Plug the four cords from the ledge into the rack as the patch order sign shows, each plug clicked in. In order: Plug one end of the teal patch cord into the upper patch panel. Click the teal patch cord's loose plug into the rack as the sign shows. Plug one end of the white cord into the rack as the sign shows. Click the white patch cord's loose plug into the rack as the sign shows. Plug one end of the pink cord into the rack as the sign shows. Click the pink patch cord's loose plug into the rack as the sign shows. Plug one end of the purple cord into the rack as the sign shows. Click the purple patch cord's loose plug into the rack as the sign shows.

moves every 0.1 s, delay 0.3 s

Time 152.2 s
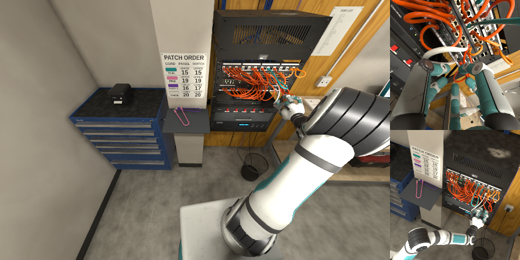C546 R630606410506504600600501494039t500472645i523493647m519524647r486520647l477492647e570538294

R500500498502501536500
R500500498502502536500
R500499498502502536500
R499499497502501535500m500499500
R499499494501501529500
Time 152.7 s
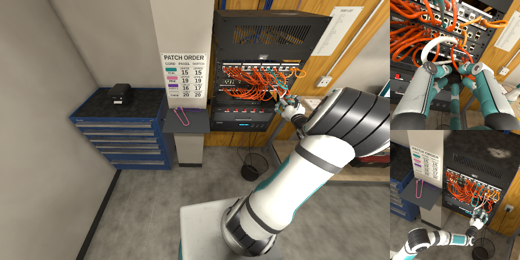C546 R630606409505503600577563494033t500476647i523493647m514520647r486520647l477492647e570538293

R499499491501501522500t500499500
R498499486501500512500
R498500481500500504500t500498501
R497500478t500499500
R497500476
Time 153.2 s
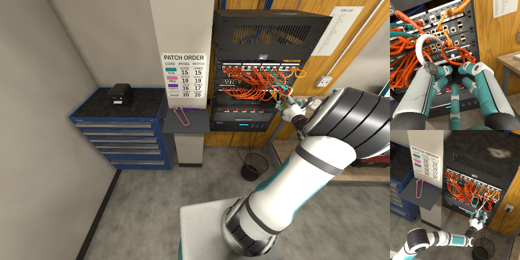C546 R629606407506503600530595495032t500477647i523493647m514520647r486520647l477492647e569537292

R497500473
R496501471
R496501470
R497501471
R497500477
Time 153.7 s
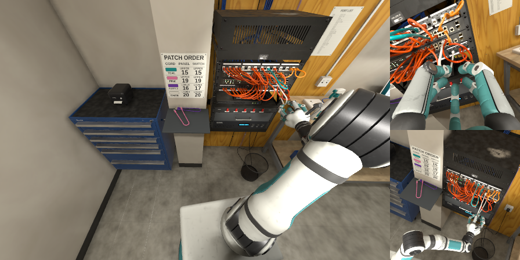C546 R628607395506504600527596495033t500476647i523493647m514520647r486520647l477492647e566535286

R497500484
R499500492
hold
hold
hold
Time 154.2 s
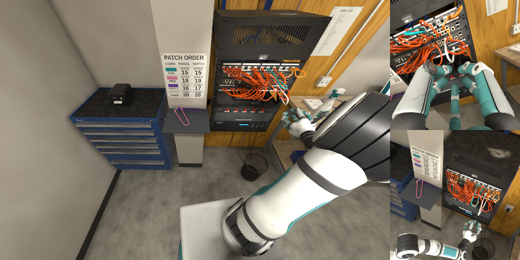C546 R627607382506504600527596495033t500476647i523493647m514520647r486520647l477492647e563533281

hold
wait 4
R490502496498494495500t500497500i503499500m502502500r498502500l497499500
R479505491496487489500t500493500i506498500m505505500r496505500l494498500
R466507488494478483500t500490500i509497500m506508500r494508500l491497500
R455509489493471477500t500489500i511496500m507509500r493509500l489497500
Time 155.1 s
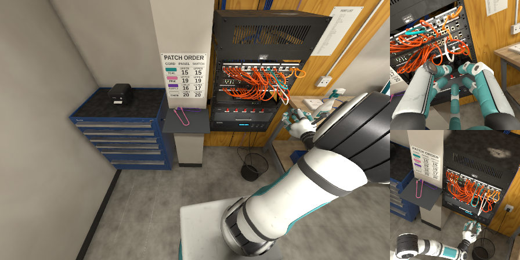C546 R626608381505504600528596495033t500476647i523493647m514520647r486520647l477492647e563533280

R451511491493469474500t500489500i511496500m507510500r493510500l488496500
R450511495494468473500t500489500i512496500m507510500r493510500l488496500
R449511498496467473500t500489500i511496500m507510500r493510500l489496500
R449511501498467473500t500489500i511496500m507510500r493510500l489496500
R450511504500467473500t500489500i511496500m507510500r493509500l489496500
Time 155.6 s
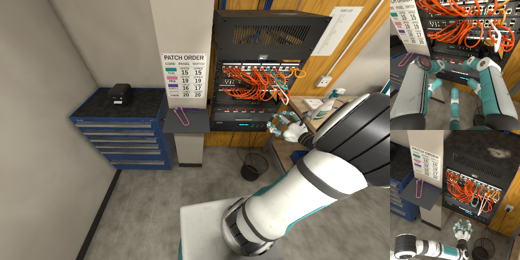C546 R604613376465522591563578506061t500461647i536488647m523531647r477531647l463488647e561532279

R450511507502466474500t500491500i510497500m506508500r494508500l490497500
R449510509503466474500
R449510511504467474500l497499500
R449510514505467475500
R450510517506467476500
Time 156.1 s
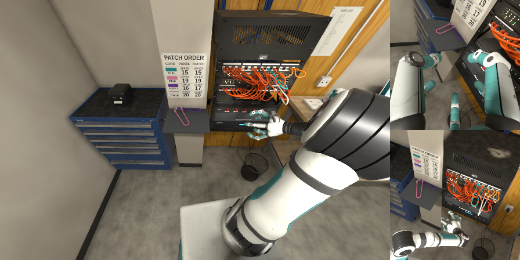C546 R576621377435549559576540551094t500445647i552483647m532545647r468544647l448483647e557532281

R450511519508467477500
R450510521509467477500
R450510524509466478500
R450510526510466478500
R450511528511467479500
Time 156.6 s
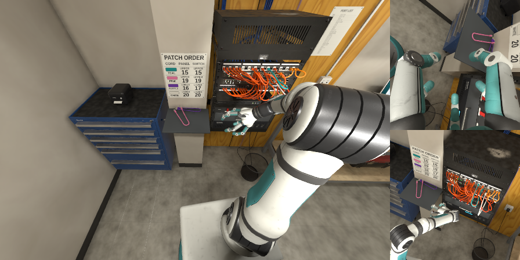C546 R548628385439575525540502592098t500443647i554482647m533546647r466546647l446482647e551532286

R450510530511467480500
R450510532511466480500
R449511534512466480500
R449511537513466480500
R450511539514467481500
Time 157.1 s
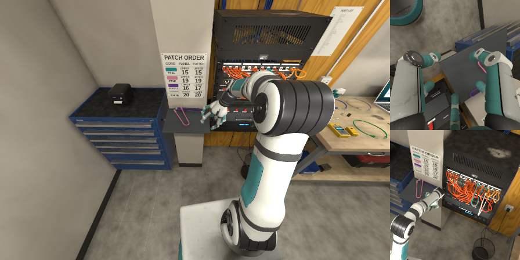C546 R521634400464593508472481594098t500443647i554482647m533546647r466546647l446482647e544536299

R451511541514467481500
R455510542513469482500
R465508535510476486500
R477505525508484491500
R491502513505492496500
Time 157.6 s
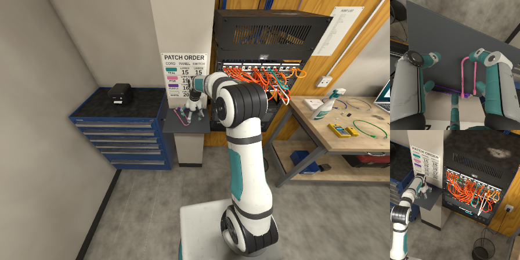C547 R494641422493598518416485551098t500443647i554482647m533546647r466546647l446482647e529546317

hold
hold
hold
R501499499
hold
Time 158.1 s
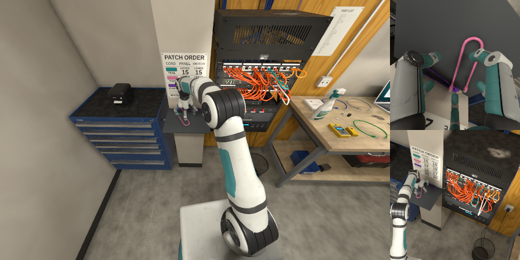C547 R486643432501597526405492531098t500443647i554482647m533546647r466546647l446482647e521554324

hold
R502498499
hold
R502499499
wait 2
R502506499
R501513499
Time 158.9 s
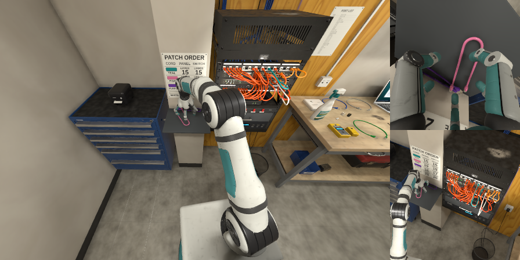C547 R486643432500597526406492532098t500443647i554482647m533546647r466546647l446482647e521554324

R501516499
R501515499
R501510497
R501504495
R500499491
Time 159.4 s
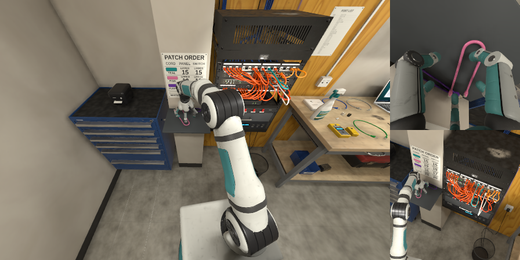C547 R486649432500597526406492532098t500443647i554482647m533546647r466546647l446482647e520555325

R499499487
R497499483
R496498481
R495499479
R495499477
